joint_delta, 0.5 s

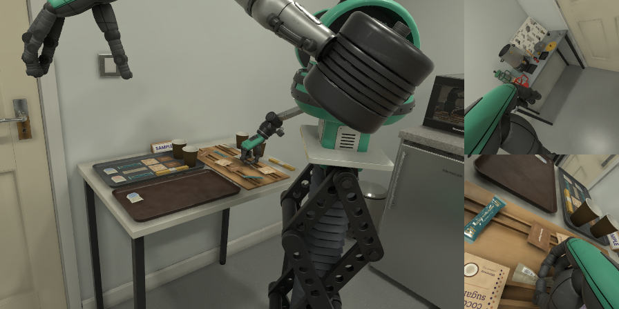R joints -47 46 22 87 102 -40 -76, 220 -494 12, 0 1 -100, 89 45 0, 0, tips 17 37 108, 19 52 108, 6 45 63, -10 43 56, -22 42 51. L joints 65 82 -36 113 72 -90 40, 441 395 501, 1 0 -100, -96 -26 -1, 96, tips 15 12 123, 21 -106 124, 4 -106 125, -13 -107 122, -28 -104 102. Torso joints 416. Base. Camera 170 878 576, 9 -93 -35, -99 -12 7

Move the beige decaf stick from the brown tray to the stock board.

R499498506495506489483500t501507496i501494497m500500501r500500500l500500500 B500500500
